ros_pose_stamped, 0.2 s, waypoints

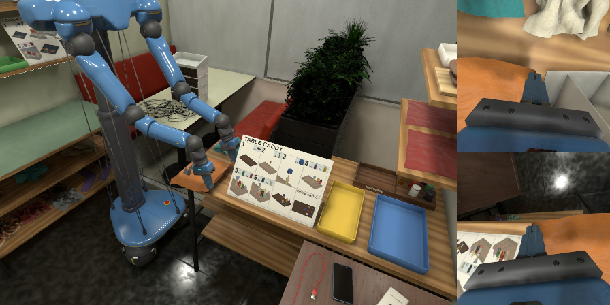R 691 -152 63, 35 1 -94, -94 -2 -35, 2. L 687 94 62, 35 0 -94, 94 2 35, 2. Base. Camera 1236 -959 915, -40 72 -56, 87 50 2
right_pose: {position: {x: 0.6911, y: -0.1515, z: 0.0628}, orientation: {x: -0.704, y: 0.687, z: -0.125, w: 0.127}}
right_gripper: {position: 0.0017}
left_pose: {position: {x: 0.6868, y: 0.0940, z: 0.0621}, orientation: {x: 0.689, y: 0.703, z: 0.124, w: 0.126}}
left_gripper: {position: 0.0017}
base: {forward: 0.0000, left: 0.0000, turn_left: 0.000}

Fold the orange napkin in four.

right_pose: {position: {x: 0.6495, y: -0.1527, z: 0.0953}, orientation: {x: -0.704, y: 0.687, z: -0.126, w: 0.129}}
right_gripper: {position: 0.0000}
left_pose: {position: {x: 0.6455, y: 0.0923, z: 0.0942}, orientation: {x: 0.689, y: 0.702, z: 0.129, w: 0.128}}
left_gripper: {position: 0.0000}
base: {forward: 0.0000, left: 0.0003, turn_left: -0.001}
